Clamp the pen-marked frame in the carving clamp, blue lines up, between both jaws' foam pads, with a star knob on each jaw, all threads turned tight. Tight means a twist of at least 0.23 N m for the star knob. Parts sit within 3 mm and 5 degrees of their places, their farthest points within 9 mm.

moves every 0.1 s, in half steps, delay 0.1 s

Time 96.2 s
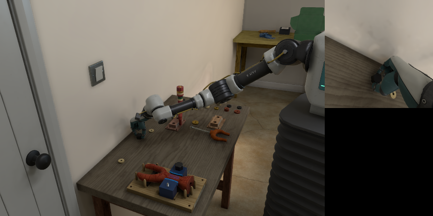C526 R464681549500600500420500560018t515522624i515566625m506544573r490541565l478539558e565622542

Rm500500497r500500497
Rt501512498i501489497m500500497r500500497l501501498
Rt501507499i500493499m500500497l500500498
Rm500500497r500500497l500500498
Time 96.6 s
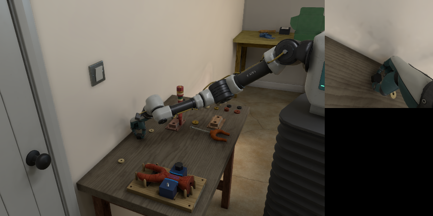C526 R464681549500600500420500560018t515522624i515566625m506544569r490540562l479540555e565622542

Rm500500497l500500498
Rt500508499m500500497r500501497l500501498
hold
R504488499m500501498r500501498l500501498
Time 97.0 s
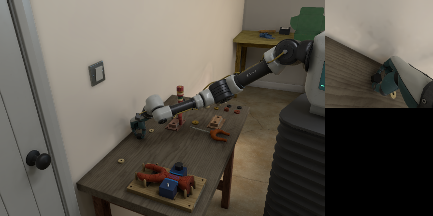C526 R464681548500600500420500560018t515522624i515567626m506544565r490541559l478541553e565622542

R503470498
R503448500
R503428500r500501499
R505416494500494500500
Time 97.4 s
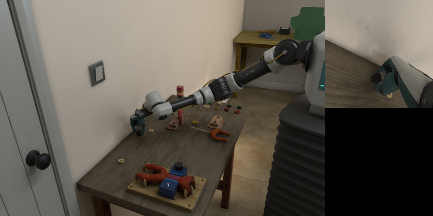C526 R464672548500600500420500560019t515522624i515567626m506545564r490542557l478541552e565619547

R509404479500486500500t501509498i501491497m500500499
R516418464500476500500
R520446452500468500500t501510498i501490497r500501499
R523476442500464500500t501512497i502489497
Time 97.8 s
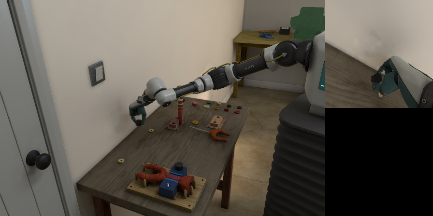C526 R466657542499600501412499547018t515522624i515566625m506545563r490542557l478541551e566609559

R523488439499460498500t500510498i501490498l500501499
R521496440499460498500t500508499i501493499
R521496440500460500500t500509499i501491498
R521496440500460500500t500507499i501492498
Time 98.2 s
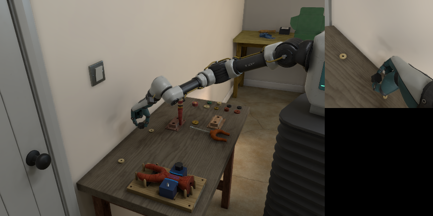C526 R470656529500600501402500520018t515523624i515567626m506545563r490543556l478542551e567605563

R523496442500460500500t500508499i501491498l501500501
R523498442499462498500t500507498i501492498
R523496442499462498500
R521496440498462501500
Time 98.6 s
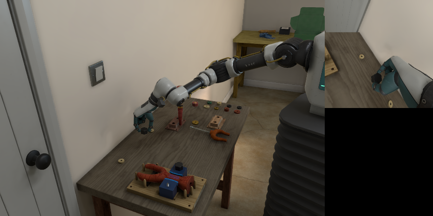C526 R474656517500600501400500492019t515522624i515567625m506545563r490543556l478542551e568606564

R521496440498460501500
R521496440500460500500
R521496440500462500500
R521498440500462500500
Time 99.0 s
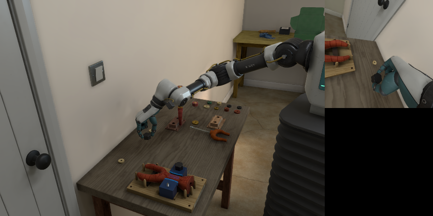C526 R478656505499600501407500464019t515522624i515566625m506545563r490543556l478542551e568610560

R523498442500462500500
R523496439500460500500
R521496440500460500500
R521496440500460500500
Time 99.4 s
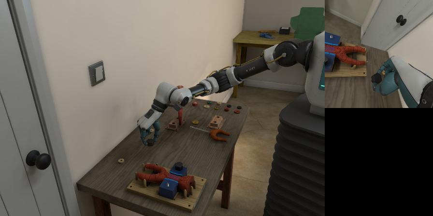C526 R482656492499600501421500439019t515522624i515566625m506545563r490543556l478542551e567617553

R523496442500462500500
R523496442499462498500
R523496442499460498500
R521496440500460500500
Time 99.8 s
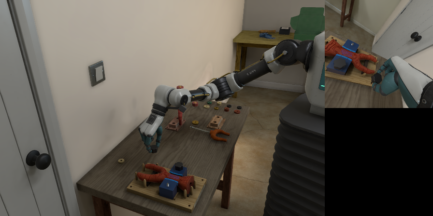C526 R486656480500600500441500419019t515522624i515566625m506545563r490543556l478542551e566622543

R521498440500460500500
R523498442500462500500
R521496443500462500500
R523496442500460500500
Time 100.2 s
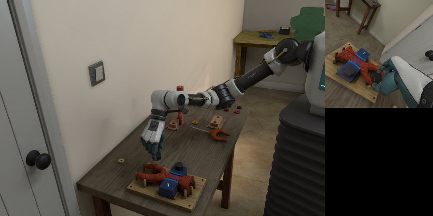C526 R490657468500600500466500406019t515522624i515566625m506545563r490543556l478542551e564626530

R523496442500460500500
R523496442500462500500
R523496442500462500500
R523496442500462500500
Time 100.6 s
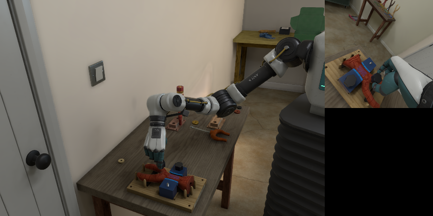C526 R494657455500600500494500400019t515522624i515566625m506545563r490543556l478542551e562626515

R522496445500462500500
R520496449498466501500
R517500456498470501500
R514508468501478502500
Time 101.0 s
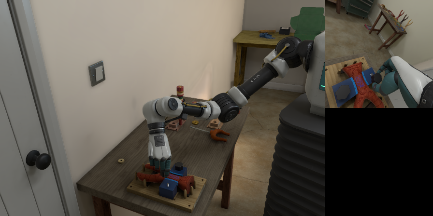C526 R498657445500600500519500402019t515522624i515566625m506545563r490543556l478542551e560623501

R510516480501486502500
R507516490
R505506497500498500500
hold
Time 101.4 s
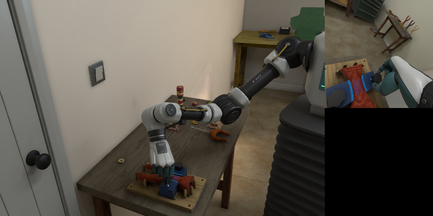C526 R499661442500600500525500403019t515522624i515566625m506545563r490543556l478542551e561623497

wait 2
R504498502
R506502501
R506506501502500499500
R506508501
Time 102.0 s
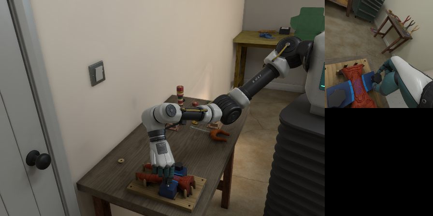C526 R499661442500600500525500403019t515522624i515566625m506545563r490543556l478542551e561623497

R504508499
R504508499
R503508500
R503508500
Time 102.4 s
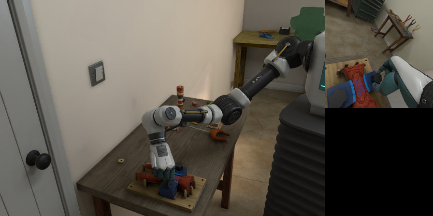C526 R499664442500600501525501403019t515522624i515566625m506545563r490543556l478542551e561623497

R503506500
Rt501510499i501491498
Rt501512498i501490497
R503496500t501514498i501488497
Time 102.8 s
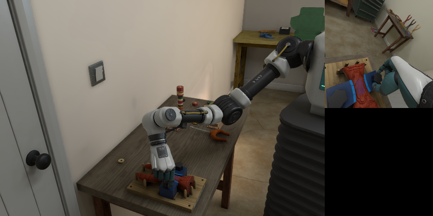C526 R499664442500600501525501403018t515522624i515566625m506545563r490543556l478542551e561623497

Ri502488497
R503498500l500500499
Rt501513497
hold
hold
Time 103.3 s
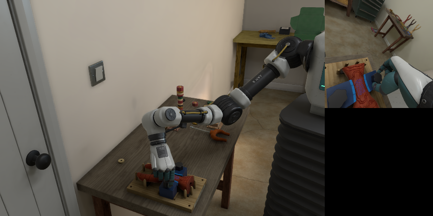C526 R499664442500600501525501403018t515523624i516566625m506545563r490543556l478542551e561623497

R503498500500516500500t501515497i502485496
R503498500500532500500t501517496i502483495
R503498500500540500500
R503498500500540500500i502484495
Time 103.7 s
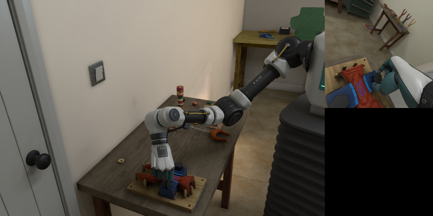C526 R499664442501600501508501400018t515523624i515566625m506545563r490543556l478542551e564627500

R503498500500540500500
R503498500500540500500
R503498500500540500500
R503498500500540500500
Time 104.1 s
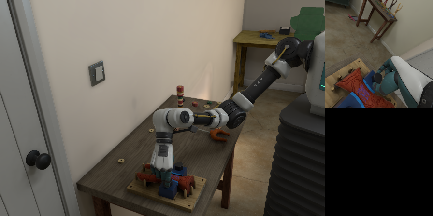C526 R499664442501600501479501402017t514523624i516566625m506545563r490543556l478542551e569632504

R503498500500540500500
R503498500501538502500
R504494502501524502500
R504490502
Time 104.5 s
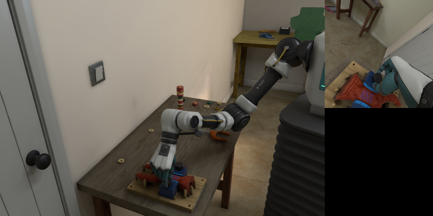C526 R499664442501600500456501410017t513524624i516567625m506545563r490543556l478542551e573636504

R503492500500502500500t504516496
R503492500
hold
hold
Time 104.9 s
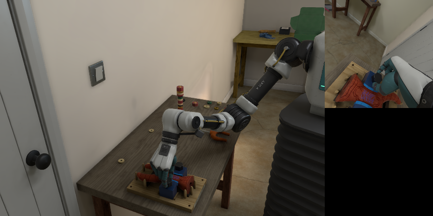C526 R499664442501600500455501411017t514524624i516567625m506545563r490543556l478542551e573636504

Rt502508498i501491498
R504494502t499500500i500499500
R509492516512500496500t500498500i500502500
R509492530521498492500t500496500i500504500
R491496539517496493500
